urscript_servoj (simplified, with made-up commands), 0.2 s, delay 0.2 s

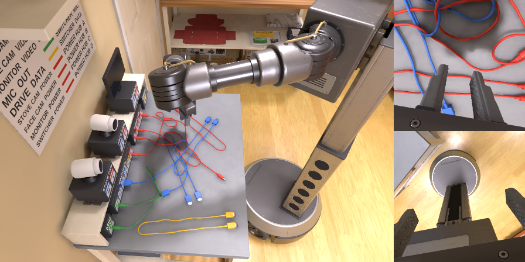R joints 141 23 -80 131 -74 54 -150, 294 -120 511, 0 0 -100, 0 -100 0, 110. L joints 85 53 -110 112 -69 -13 36, 437 366 87, 2 2 -100, 93 -36 1, 29. Torso joints 888. Base. Camera -53 916 924, 39 -50 -78, -80 -60 -1
right: servoj([2.4613, 0.4002, -1.3945, 2.2812, -1.2975, 0.9421, -2.6125])
right: rq_move(0)
left: servoj([1.4847, 0.9227, -1.9248, 1.9539, -1.2047, -0.2281, 0.6324])
left: rq_move(188)
set_torso([0.888])
set_base([0.000, 0.000, 0.0000])

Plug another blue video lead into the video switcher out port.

right: servoj([2.4561, 0.4012, -1.3940, 2.2886, -1.2937, 0.9356, -2.6044])
left: servoj([1.2998, 1.0465, -1.7849, 2.0569, -0.9896, -0.1289, 0.8348])
set_torso([0.891])
set_base([0.000, 0.000, -0.0001])
